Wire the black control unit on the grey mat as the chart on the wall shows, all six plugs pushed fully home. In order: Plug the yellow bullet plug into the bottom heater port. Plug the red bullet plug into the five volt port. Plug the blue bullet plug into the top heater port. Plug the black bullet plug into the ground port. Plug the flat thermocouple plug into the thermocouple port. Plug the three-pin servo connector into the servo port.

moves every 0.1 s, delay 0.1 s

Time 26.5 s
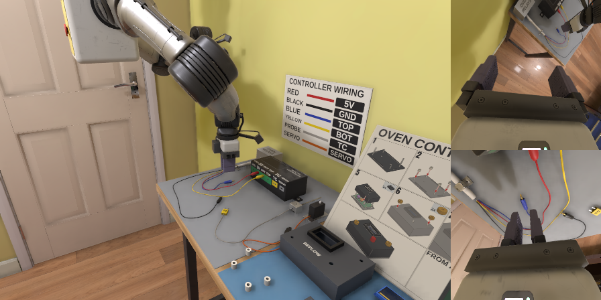C524 R495609450500600500524500403017e483521380 L488542540538580453445479419094e417537614

R493527500500488500500
R496523499500492500500
R499516500
R500508499
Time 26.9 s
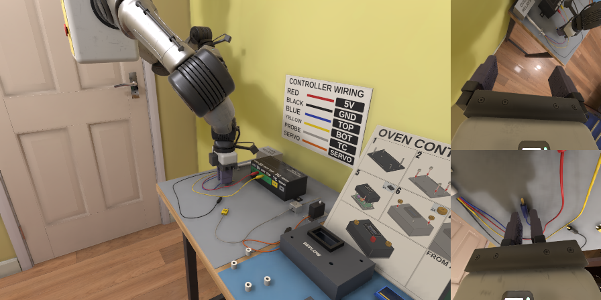C524 R493619450500600500537500407017e482527383 L488542541538580453445479419094e417537614

hold
R500500500
R500499500500500500483
hold
R500500500
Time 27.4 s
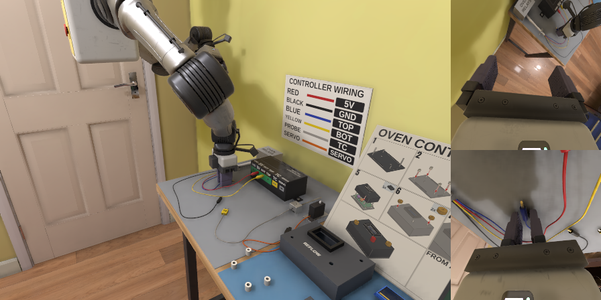C524 R493620450500600500537500407017e482528383 L488542540538580453445479419094e417537614

hold
hold
hold
hold
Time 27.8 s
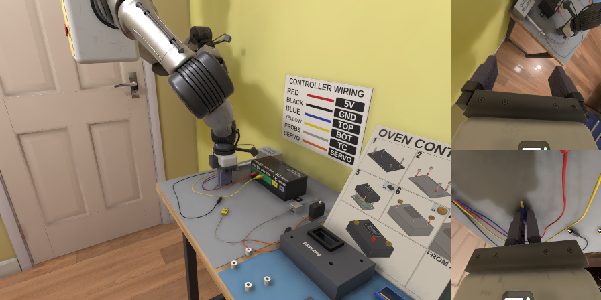C524 R493620450500600500537500407008e482528383 L488542540538580453445479419094e417537614

hold
R500492500500499500500
R501482500
R505472497500498500500
R510468492500497500500
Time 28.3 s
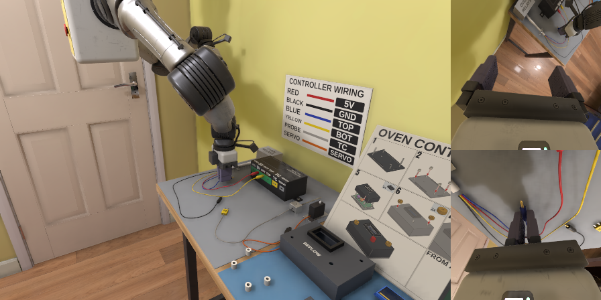C524 R493615450500600500538500408008e482526382 L488542540538580453445479419094e417537614

R522477482500496500500
R534491473500496500500
R539499470500496500500
R537500472500496500500
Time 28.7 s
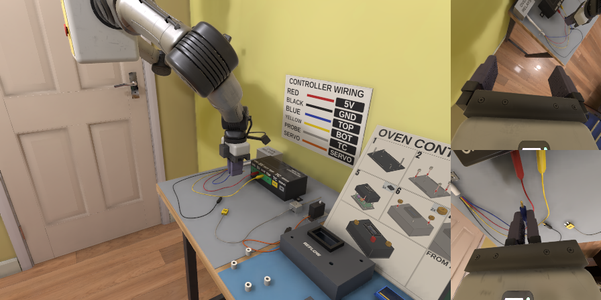C524 R504608442500600500543500410008e483516377 L488542540538580453445479419094e417537614

R531504479500497500500
R525508486500498500500
R517510496
R510508502499499500500
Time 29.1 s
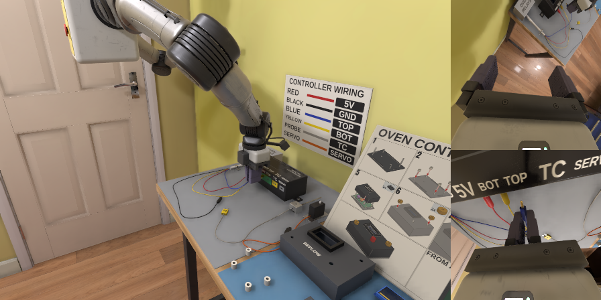C524 R516610433500600500547501412008e484513377 L488542540538580453445479419094e417537614

R505505503
hold
hold
hold
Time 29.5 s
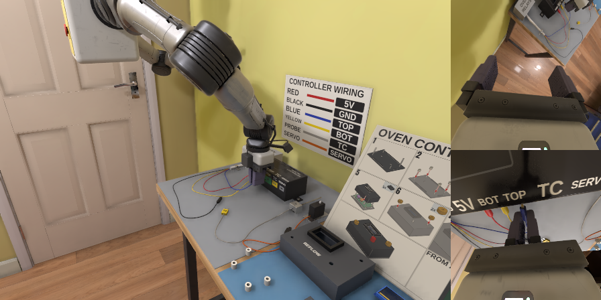C524 R518611434500600500547500412008e485515378 L488542540538580453445479419094e417537614

R502500502
R505500503
R506500504
R505500503
